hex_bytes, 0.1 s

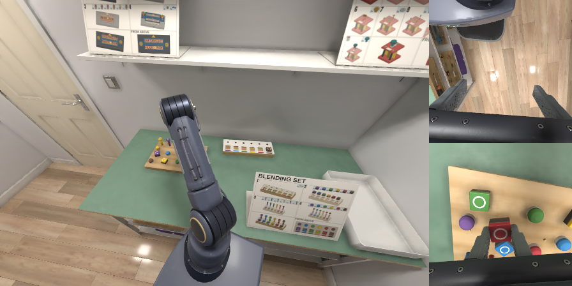R -175 719 581, -2 99 14, -99 0 -11, 33. L -364 497 -155, 0 100 0, -39 0 -92, 110. Base. Head -67 46. Camera 1606, 0 72 70, 100 0 0

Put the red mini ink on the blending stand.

7DF6DA7EE7FD7FD818CD3800800800800800800000800800800800800
